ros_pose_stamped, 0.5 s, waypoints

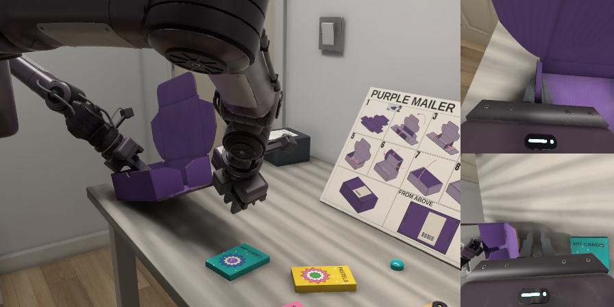R 459 -207 915, 30 52 -80, -7 -82 -56, 15. L 484 118 873, 61 -29 -74, -8 -95 31, 9. Base. Camera -92 -834 1269, 63 72 -30, 75 -66 -2
right_pose: {position: {x: 0.4591, y: -0.2068, z: 0.9149}, orientation: {x: -0.945, y: 0.078, z: -0.135, w: 0.286}}
right_gripper: {position: 0.0149}
left_pose: {position: {x: 0.4839, y: 0.1185, z: 0.8728}, orientation: {x: 0.932, y: 0.012, z: 0.325, w: 0.162}}
left_gripper: {position: 0.0089}
base: {forward: 0.0000, left: 0.0000, turn_left: 0.000}

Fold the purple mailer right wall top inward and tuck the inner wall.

right_pose: {position: {x: 0.4615, y: -0.1812, z: 0.9154}, orientation: {x: -0.943, y: 0.078, z: -0.138, w: 0.292}}
right_gripper: {position: 0.0150}
left_pose: {position: {x: 0.4837, y: 0.1174, z: 0.8716}, orientation: {x: 0.933, y: -0.001, z: 0.336, w: 0.128}}
left_gripper: {position: 0.0044}
base: {forward: 0.0003, left: -0.0001, turn_left: 0.000}
